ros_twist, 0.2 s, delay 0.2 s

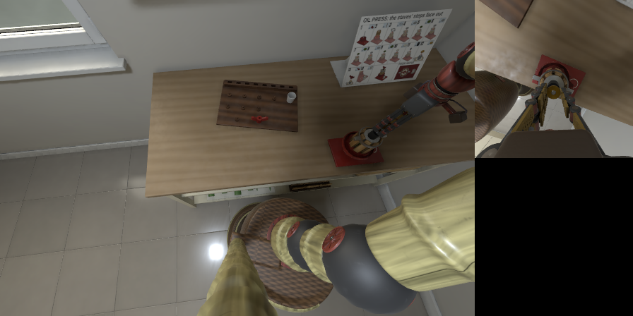R 472 -228 222, 0 0 -100, 70 -71 0, 29. Base. Camera 30 202 779, 35 8 -93, 23 -97 0

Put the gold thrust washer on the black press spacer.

twist: {linear: {x: -0.001, y: 0.002, z: -0.038}, angular: {x: 0.00, y: 0.00, z: 0.00}}
gripper: {position: 0.019}
cmd_vel: {linear: {x: 0.000, y: 0.000}, angular: {z: 0.00}}
